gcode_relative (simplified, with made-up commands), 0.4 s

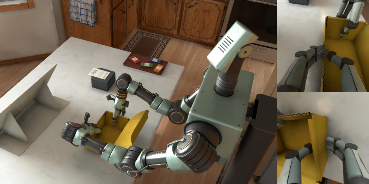R 523 -97 949, 0 32 -95, 0 -95 -32, 23, tips 0 -24 145, 12 16 145, -12 16 145. L 593 10 967, -4 -75 -66, -100 -2 8, 0, tips 0 10 144, 12 -4 145, -12 -5 146. Base. Camera 58 787 2073, 27 -69 -67, -91 -41 4

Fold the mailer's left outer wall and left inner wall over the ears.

T1 G91 G1 X-0.1 Y-1.7 Z-1.0 A0.0 B0.0 C0.0 S4.4
T1 M100 (thumb) 0.0 16.8 -5.7
T1 M100 (index) 0.0 -7.7 -2.2
T1 M100 (middle) 0.0 -7.7 -2.2
